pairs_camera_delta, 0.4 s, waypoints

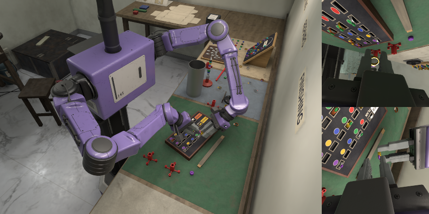R 154 107 1002, 67 39 63, 71 -59 -38, 20. L 212 126 1029, -63 65 42, 13 62 -77, 20. Base. Camera 930, -1 -71 -70

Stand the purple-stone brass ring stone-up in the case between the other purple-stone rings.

R: position x=+21 y=+8 z=+13 rotation rx=-0.8 ry=+0.4 rz=-2.7 | L: position x=-9 y=-6 z=+0 rotation rx=+5.0 ry=-8.1 rz=-1.0 grip=-20
